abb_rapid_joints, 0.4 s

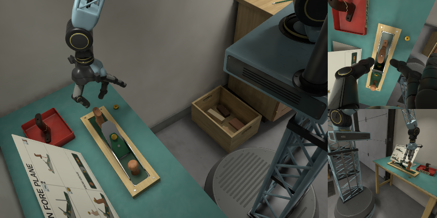R joints -34 52 13 100 -18 25 144, 559 502 196, 4 11 -99, 7 -99 -10, 41, tips 0 -34 176, 30 123 159, 0 31 178, -30 125 157. Torso joints 727. Base. Camera -190 749 923, 53 -41 -75, -68 -73 -8
MoveAbsJ [-34.3,51.5,13.2,99.7,-18.0,24.6,144.4], vmax, fine, tool0;
g_MoveTo 41.1;
Set_thumb [0.0,-33.7,175.6];
Set_index [30.3,122.7,158.8];
Set_middle [0.0,30.7,177.9];
Set_ring [-30.3,124.5,156.7];
Set_torso [726.8];
Set_base [0.0,0.0,0.0];

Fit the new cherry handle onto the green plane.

MoveAbsJ [-38.8,52.9,9.6,95.0,-14.5,31.7,151.8], vmax, fine, tool0;
g_MoveTo 42.3;
Set_thumb [0.0,-34.4,175.6];
Set_index [30.3,125.4,156.1];
Set_middle [0.0,31.7,177.9];
Set_ring [-30.3,124.2,156.6];
Set_base [0.1,0.0,0.0];
